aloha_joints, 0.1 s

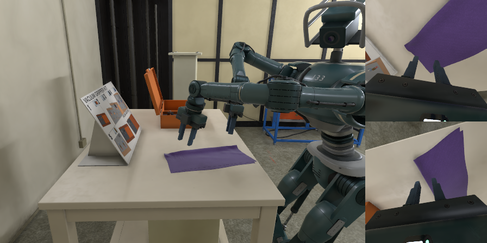R joints 118 23 -118 115 -81 61 -94, 405 -48 93, 16 7 -99, -1 100 7, 29. L joints 96 15 -99 66 -90 75 -79, 604 55 92, 23 -6 -97, -72 66 -21, 39. Torso joints 398. Base. Camera 645 903 441, -3 -95 -31, -100 3 1
[1.670, 0.253, -1.726, 1.158, -1.572, 1.301, -1.379, 0.36, 2.055, 0.399, -2.059, 2.001, -1.420, 1.059, -1.648, 0.26, 0.398, 0.000, 0.000, 0.000]

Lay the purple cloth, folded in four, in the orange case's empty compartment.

[1.658, 0.337, -1.699, 1.251, -1.533, 1.294, -1.237, 0.36, 2.015, 0.403, -2.044, 1.913, -1.345, 1.067, -1.603, 0.31, 0.398, 0.000, 0.000, 0.000]
